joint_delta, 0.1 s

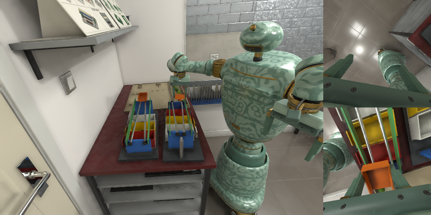R joints 99 54 -65 125 -133 141 -41, 410 -231 186, -1 0 -100, 86 -51 -1, 57. L joints 13 138 8 123 160 -84 53, 384 331 249, 1 0 -100, 0 -100 0, 110. Torso joints 236. Base. Camera 848 488 592, -35 -79 -50, -90 43 -6

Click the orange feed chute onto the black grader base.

R540380453412497477544490 L501499499500500500500500 B500500500
